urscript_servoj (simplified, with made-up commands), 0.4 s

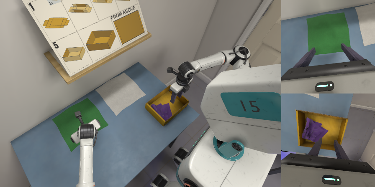R joints 103 55 -96 122 -81 90 72, 376 -214 103, -1 0 -100, -9 -100 0, 52. L joints 75 51 -72 93 -115 74 35, 617 282 76, 47 -5 -88, -11 -99 0, 115. Torso joints 292. Base. Camera 183 332 969, 36 -41 -84, -73 -69 2
right: servoj([1.7940, 0.9514, -1.6721, 2.1230, -1.4107, 1.5741, 1.2585])
right: rq_move(151)
left: servoj([1.3127, 0.8939, -1.2494, 1.6245, -2.0017, 1.2856, 0.6091])
left: rq_move(26)
set_torso([0.292])
set_base([0.000, 0.000, 0.0000])

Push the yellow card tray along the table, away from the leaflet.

right: servoj([1.7910, 1.0549, -1.6661, 2.0941, -1.4217, 1.6001, 1.1298])
right: rq_move(167)
